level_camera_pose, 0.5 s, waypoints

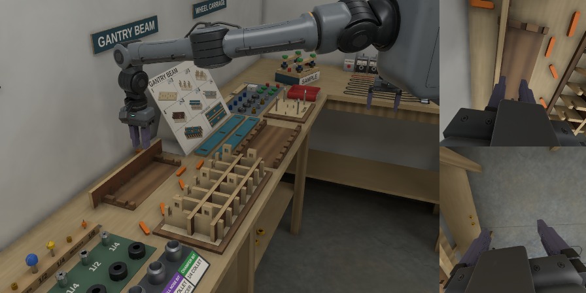R 665 621 1545, 0 100 0, 96 0 -27, 94. L -255 572 1136, 1 100 2, 91 0 -41, 28. Base. Camera 1551, 0 46 89, 100 1 0
R666655636500600500596500473094 L436643534501600502591500459028 B500500500

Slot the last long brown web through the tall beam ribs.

L430644536498600501591503459028
